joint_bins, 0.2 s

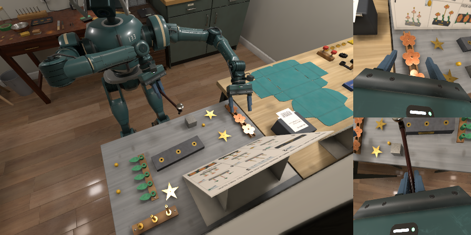R joints 109 5 -91 110 -103 83 89, 395 92 145, 49 16 -85, 31 -95 0, 13. L joints 38 77 -40 94 -91 37 -12, 567 431 56, 76 -26 -60, -33 -95 0, 76. Torso joints 287. Base. Camera 934 -53 694, -56 23 -79, 40 92 -2

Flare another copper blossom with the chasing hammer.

128 128 128 128 128 128 128 0 129 125 128 125 126 129 127 177 128 128 128 128
